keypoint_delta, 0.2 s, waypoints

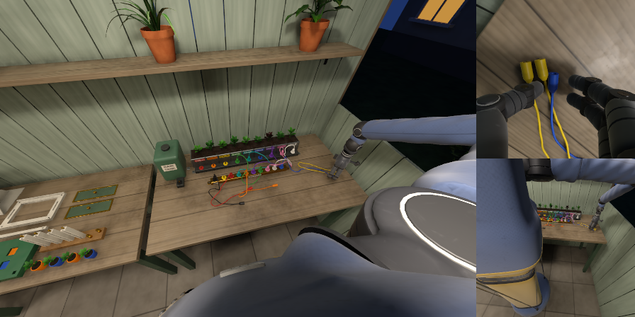R 626 858 624, 1 100 -1, -57 0 -82, 36, tips 0 -30 177, 15 28 178, -15 29 178. Base. Camera 1734, 0 75 66, 100 1 0

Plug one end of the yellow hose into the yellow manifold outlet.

R500512500502500505497500497t500501500i500500500m500500500 B500500500
